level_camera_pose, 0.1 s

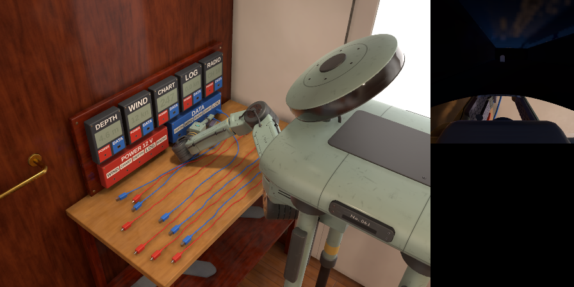R -20 982 1458, 43 1 90, -1 -100 2, 14. Base. Camera 1832, 0 61 80, 100 0 0
R495746614543501590499400502014 B500500500

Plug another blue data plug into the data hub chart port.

R493746616542501591500400502000
